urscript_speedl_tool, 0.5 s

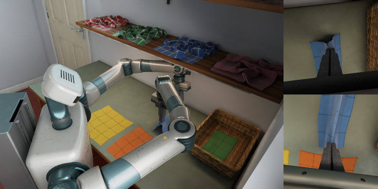R 146 770 837, 7 100 3, 74 -3 -68, 2. L 284 771 982, 18 97 -17, 71 -25 -66, 2. Base. Camera 1647, 2 58 81, 100 -4 0

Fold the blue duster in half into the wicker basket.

speedl(in_tool([0.008, 0.023, -0.052, -0.10, 0.16, -0.02]), a=5) # right
rq_move(255) # right
speedl(in_tool([0.004, 0.028, -0.046, -0.50, 0.02, 0.01]), a=5) # left
rq_move(255) # left
set_base([0.000, 0.000, 0.000])
